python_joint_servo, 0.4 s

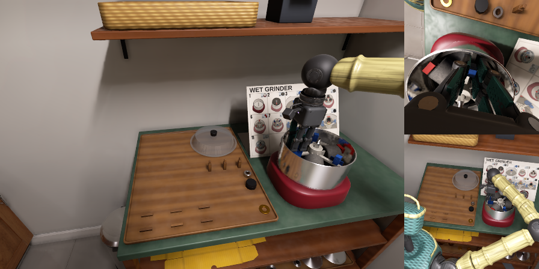R joints 129 47 59 109 -66 -82 -50, 690 -220 179, 0 -1 -100, 97 23 0, 14. Torso joints 559. Base. Head 8 34. Camera 138 11 566, 82 11 -56, 14 -99 0
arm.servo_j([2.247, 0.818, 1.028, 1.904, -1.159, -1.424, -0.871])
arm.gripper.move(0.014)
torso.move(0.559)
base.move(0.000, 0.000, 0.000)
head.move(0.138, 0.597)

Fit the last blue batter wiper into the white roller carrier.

arm.servo_j([2.231, 0.823, 1.034, 1.908, -1.172, -1.420, -0.866])
arm.gripper.move(0.000)
head.move(0.136, 0.597)
